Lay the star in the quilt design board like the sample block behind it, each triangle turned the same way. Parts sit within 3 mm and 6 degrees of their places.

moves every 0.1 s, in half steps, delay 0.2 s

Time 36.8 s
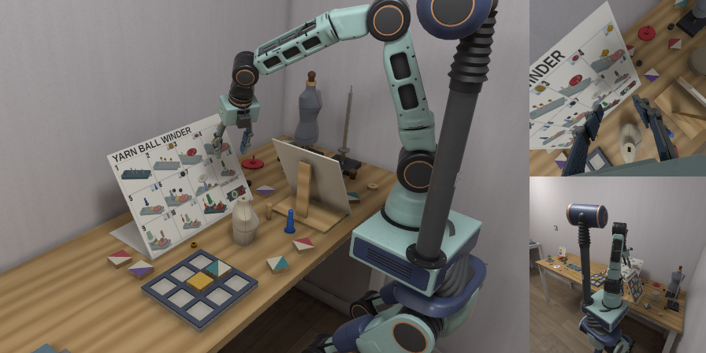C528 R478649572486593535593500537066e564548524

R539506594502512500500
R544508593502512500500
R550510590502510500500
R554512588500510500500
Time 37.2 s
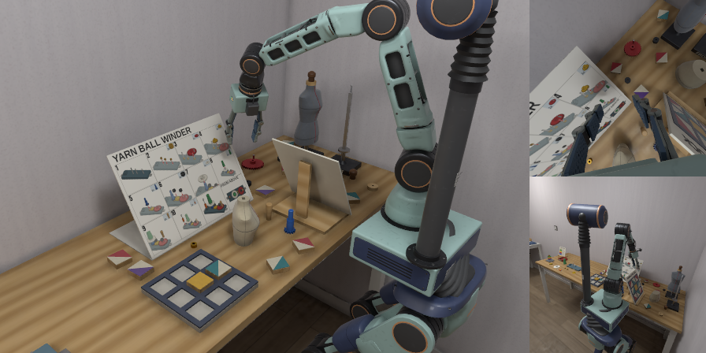C528 R487649593489593536596500528066e564549530

R555516584500510500500
R557520583502512498500
R559526581502512498500
R558532577500510500500
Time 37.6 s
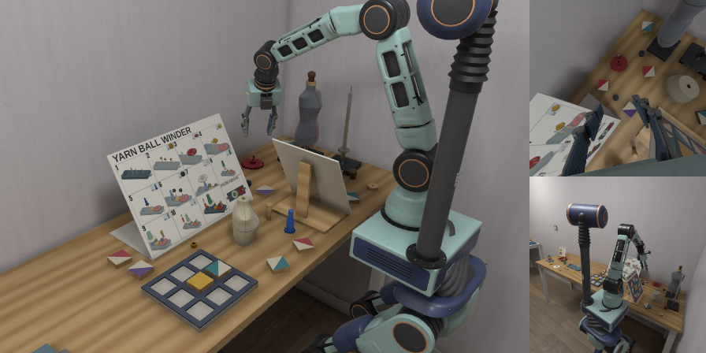C528 R501653615493593537598500519066e565551536

R560540577500510500500
R557550570502508500500
R552564562502508500500
R547574553500510500500e489526551
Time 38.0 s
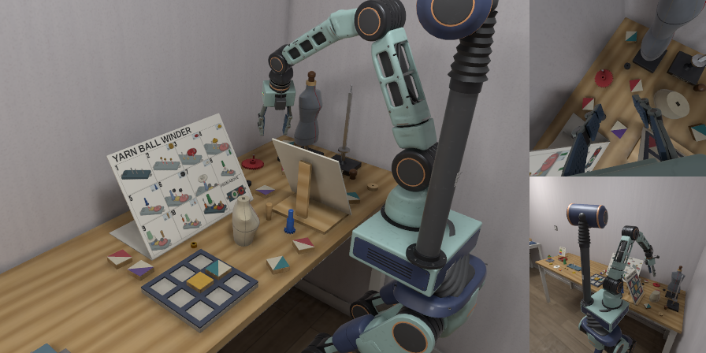C528 R512660629496593537599500513066e563554544

R538584544500510500500
R528586532502508500500
R518580519502506500500
R511570510500506500500
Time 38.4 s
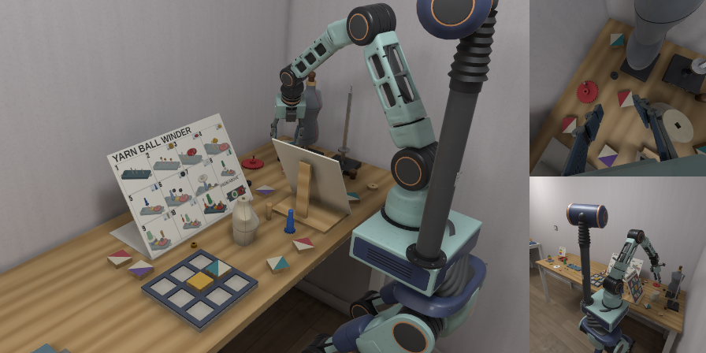C528 R522678640498593537600500506066e559561555

R507556505
R502538502
R500522500
R500512498
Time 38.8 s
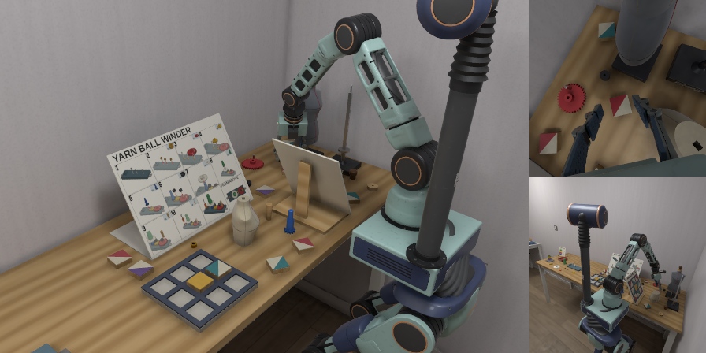C528 R524692642499593537600500502066e555567560

R500504500
R500502500500502500500
hold
hold
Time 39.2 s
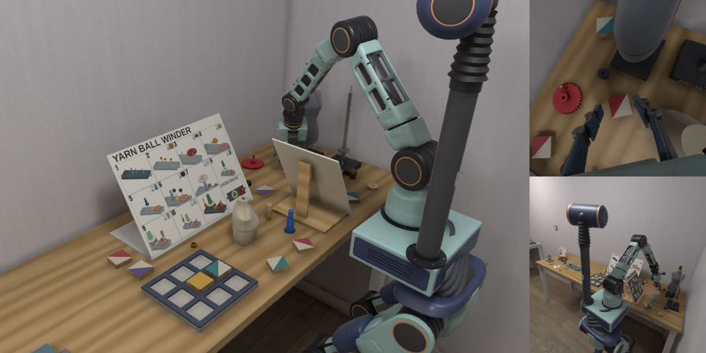C528 R524694642500593537600500502066e554567561

hold
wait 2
R500506500500500500493
R502514500
R502520500500498500500
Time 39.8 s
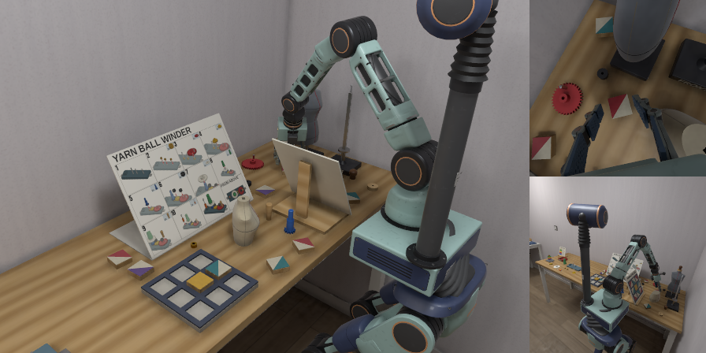C528 R524694642500593537600500502065e553568561

R502522498
R502518500
R500512500500500500479
hold
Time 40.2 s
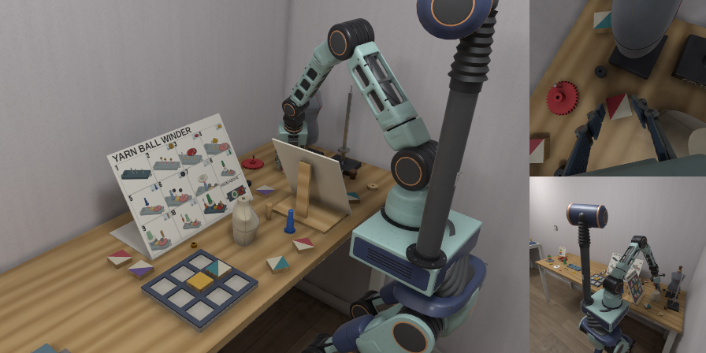C528 R525699642499593537600500503059e552570562

hold
hold
R500488500500500500490
R500472500500498500490
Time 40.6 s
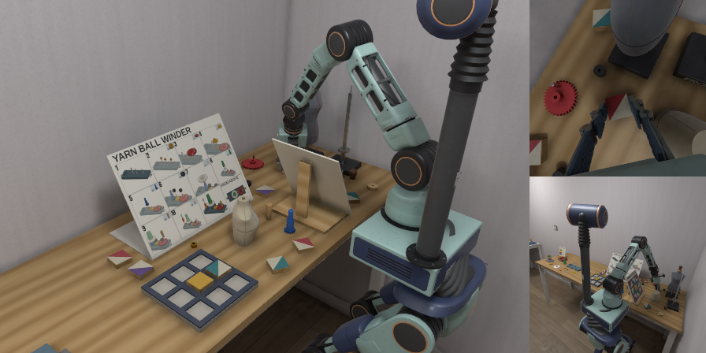C528 R525700642499593537600500503047e552570563

R497452495500490500500
R491432491500482500500
R485418478500474500500
R475412464500468500500
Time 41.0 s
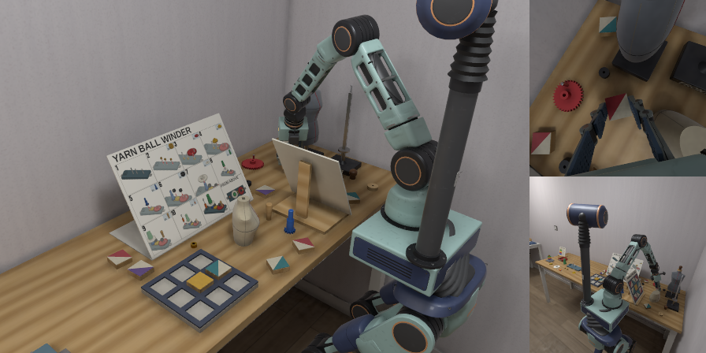C528 R523687640496593537599500512047e557564559

R464418451500464500500
R456428441500464500500
R449440430498464500500
R448450426498464500500
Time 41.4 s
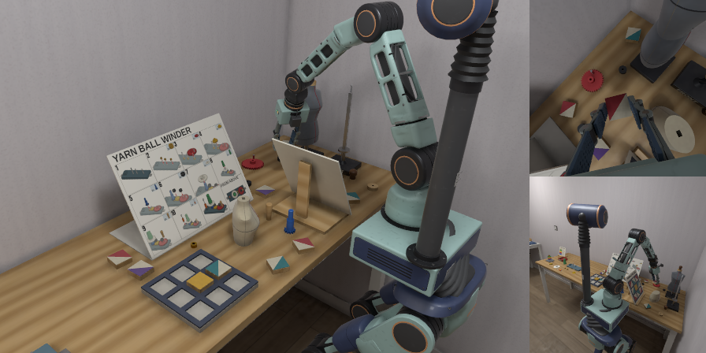C528 R516672631487592536594500535047e568554550

R444458424500464500500
R441464419500464500500
R441472415498466500500
R441476415498466502500
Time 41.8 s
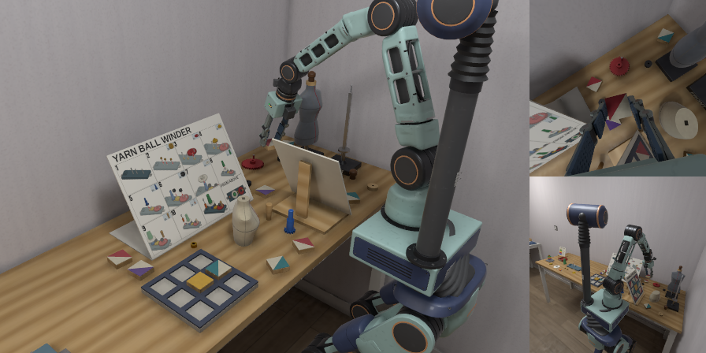C528 R504662614478593531580499560047e573550542

R439480415498464502500
R441484415500464500500
R441488413500466500500
R444492409498466500500
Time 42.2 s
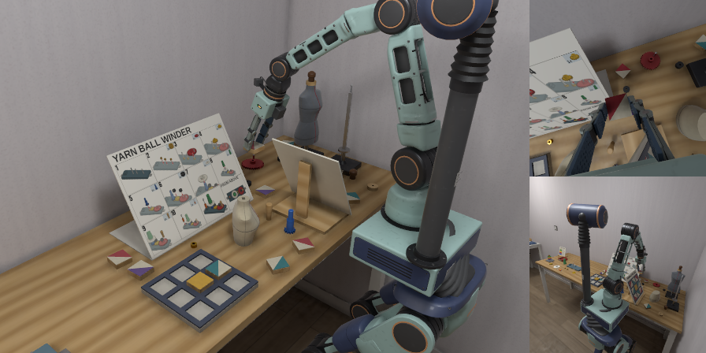C528 R490657595471593524562499579047e574548537

R448496408498466500500
R453502405498466502500
R459508401500466502500
R465512400500464500500
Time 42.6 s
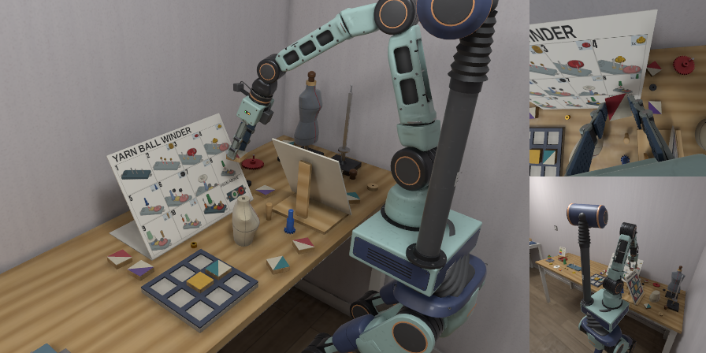C528 R478656575466593515540500592047e572548534

R472516399500466500500
R476520398498466500500
R482520399498466500500e489506507
R484522397498466500500
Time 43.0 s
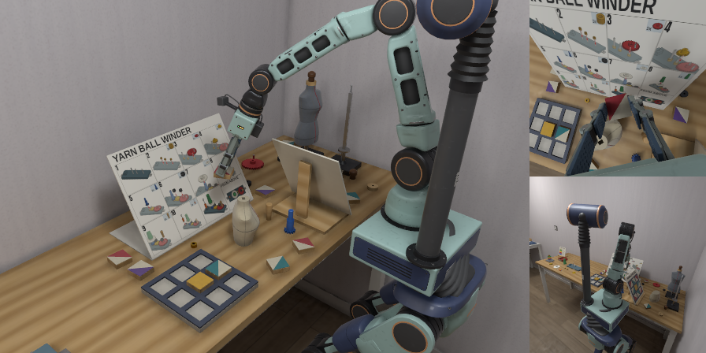C528 R471660553463593506514499599047e570548533

R488522399500466502500
R488524397498466502500
R490524398498466500500
R492524396500468500500
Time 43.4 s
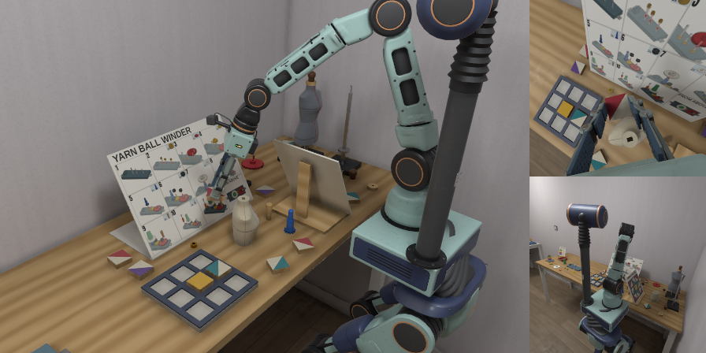C528 R468665530463593496488500599047e566550533

R494526398500468500500
R494528396498466500500
R494528398498466500500
R496526400500468500500
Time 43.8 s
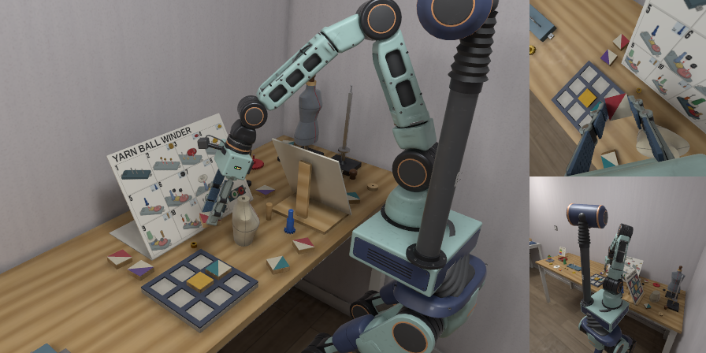C528 R466671508466593487463500593047e558552533

R496528398500470500500
R496532398498468502500
R498534401498468502500
R499534407498470500500
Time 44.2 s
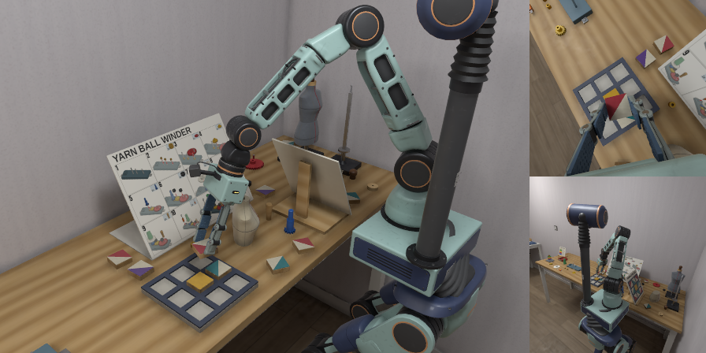C528 R464677485470593478442500581047e547558530

R499534417500472500500
R499534431500476500500
R499530449498484502500
R498526467498490502500
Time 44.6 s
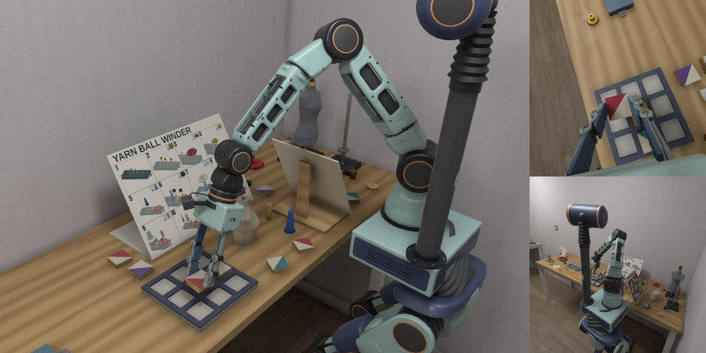C528 R464685467476593473426500567047e536565525

R500518484500494500500
R501512494
hold
hold
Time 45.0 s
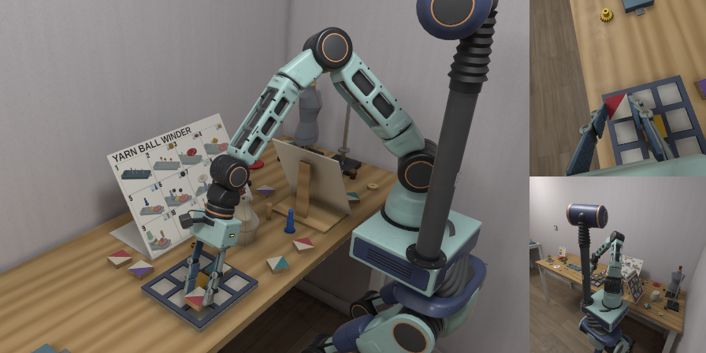C528 R464690462477593471422500563047e532568524

R500500500
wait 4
R500508500
R502518500
R502520498
R502518498502500500500
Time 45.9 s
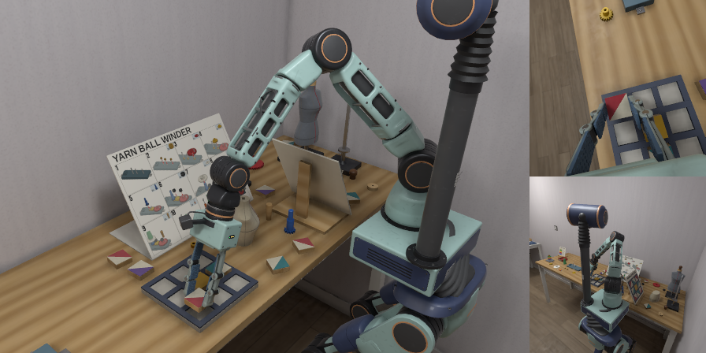C528 R464691462477593471422500563047e532569523

R500514500
R500512500
R500510502
R500510502
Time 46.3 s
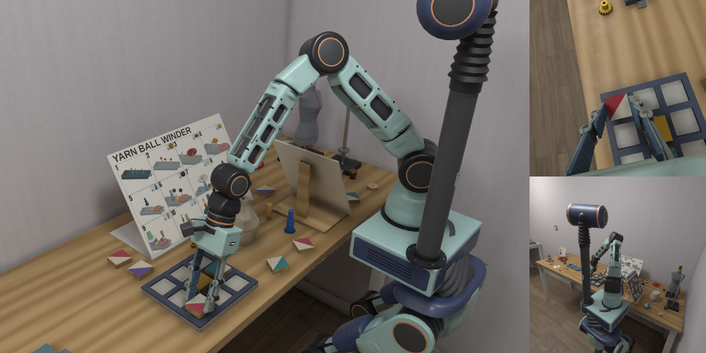C528 R464695462477593472422500563047e530570522

R500506500
R500504500
hold
hold
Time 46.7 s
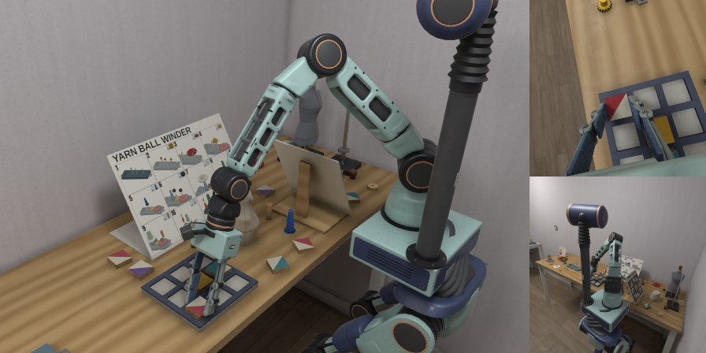C528 R464696462477593472422500563047e529571521

R500502500500500500510
hold
hold
hold
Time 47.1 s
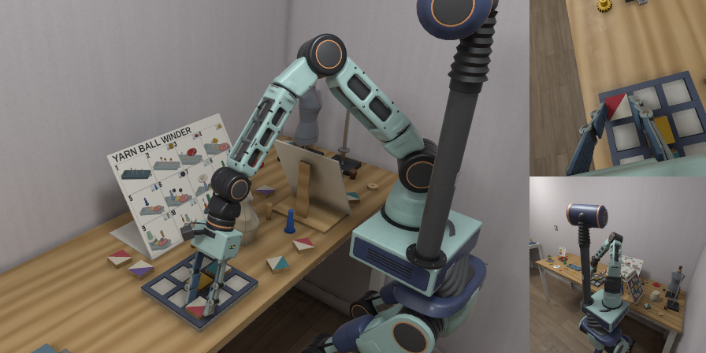C528 R464697462477593472422500563055e529571521

hold
hold
R500488500
R500474500
R500450502500502500500
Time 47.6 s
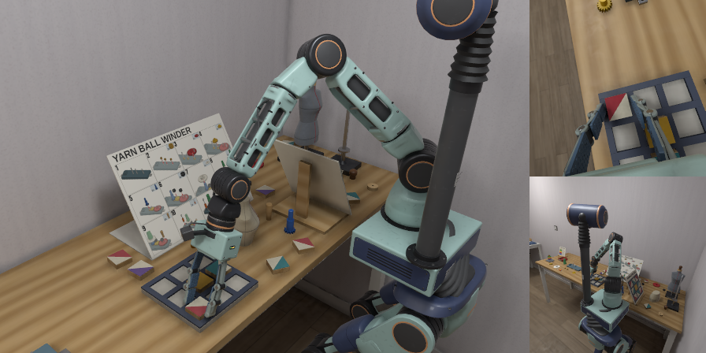C528 R464696462477593472422500563057e530570522

R497430508500506500509
R494412517500508502500
R490404527500512500500
R484406542498514500500
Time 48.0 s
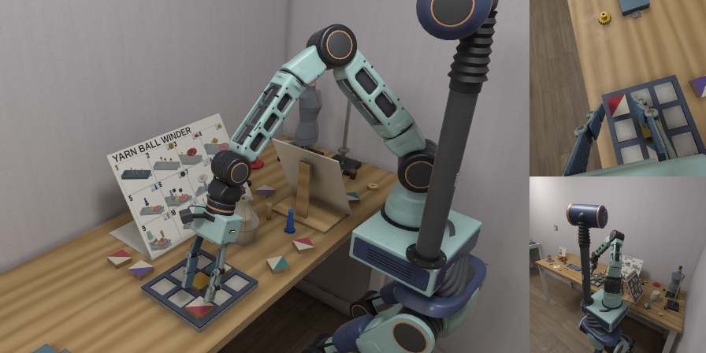C528 R463679465475593473426499567066e538563524

R482414556498512500500
R482426570500512500500
R481432578500514500500
R484444585500512500500
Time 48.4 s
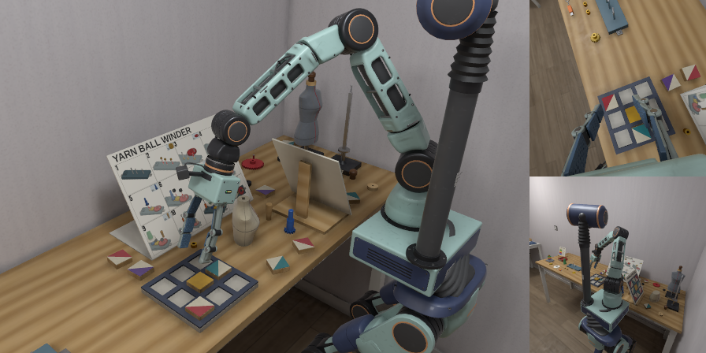C528 R460662476472593475432499573066e549556529

R487452593500512500500
R493460596498514500500
R498464603500514500500
R506472604500512500500e537490525
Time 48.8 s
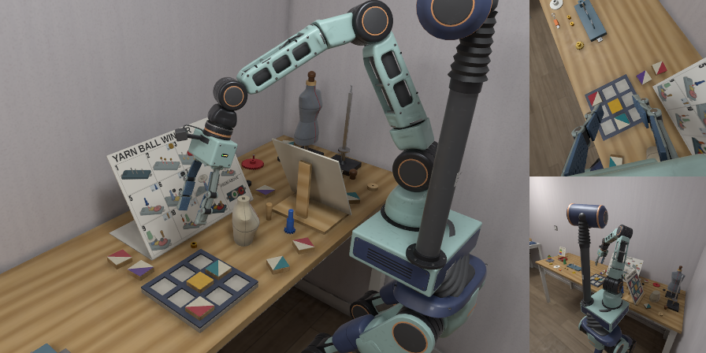C528 R458650498469592477441500581066e558553534

R510476604500512500500e537492523
R516480603500514500500e538490517
R521482600500514500500
R525484600500514500500
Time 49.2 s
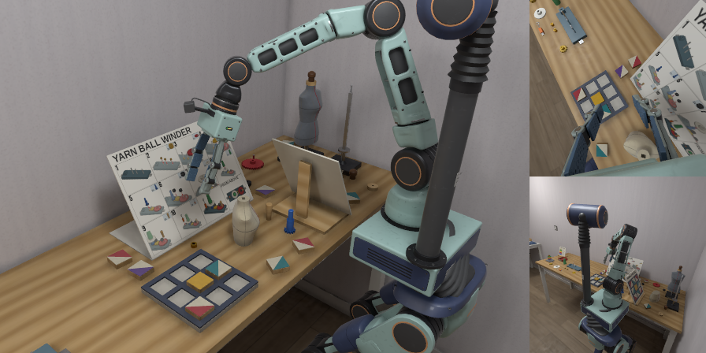C528 R461645519467592480448500585066e566551539

R528486601500512500500
R530486601502512500500
R532488601502514500500
R533492599500514500500
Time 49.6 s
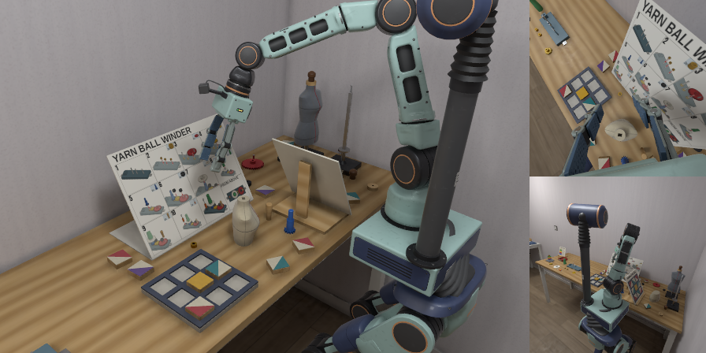C528 R468641544464592484458500591066e574549540

R534492602500514500500
R535494600500512500500
R535494600500512500500
R533496599500514500500
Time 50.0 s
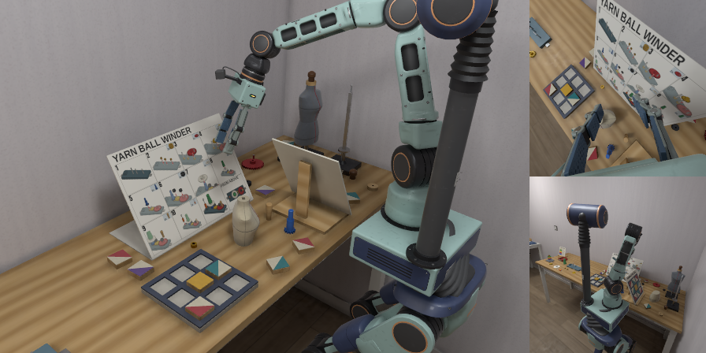C528 R476639566462592487467500594066e579549543

R530496601502514500500
R526496603502514500500
R524496606500514500500
R515498607500512502500
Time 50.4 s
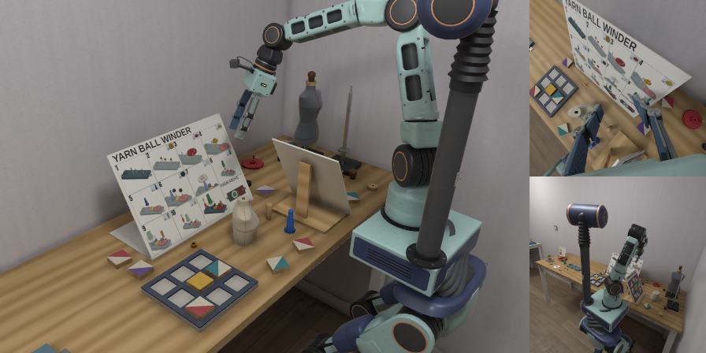C528 R482638585461592490476500597066e582550548

R506502604500512502500
R494508602500514500500
R485520597502514500500
R476540584502512500500
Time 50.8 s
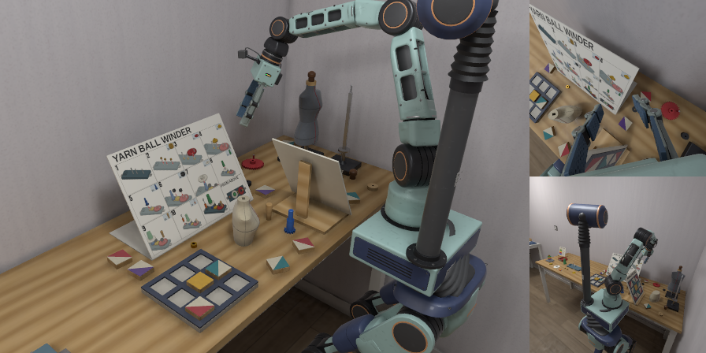C528 R484639608460591493485501599066e580557560

R472558569502512502500e472548555
R473578553502514502500e475546547
R474592539502514502500
R478602525502514502500
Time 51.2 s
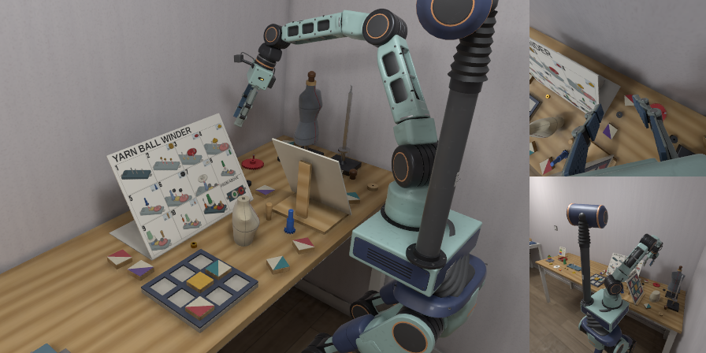C528 R479654625459591498496501600066e574567572

R483602518502514502500
R490600511502514500500
R493600505502512500500
R496592501500512502500
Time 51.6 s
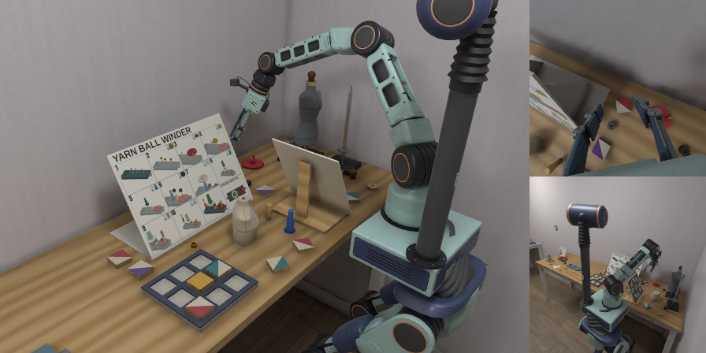C528 R476673629459591502504500600066e568576578

R498576502500510502500
R500556500502506500500
R500538500502504500500
R500522500
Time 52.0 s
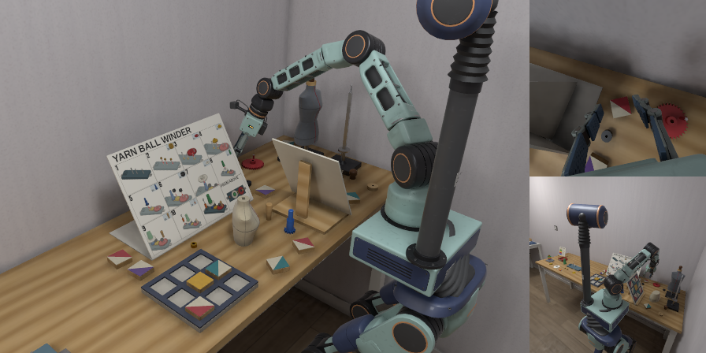C528 R475691630458591505512500599066e565582582

R500514500
hold
hold
hold
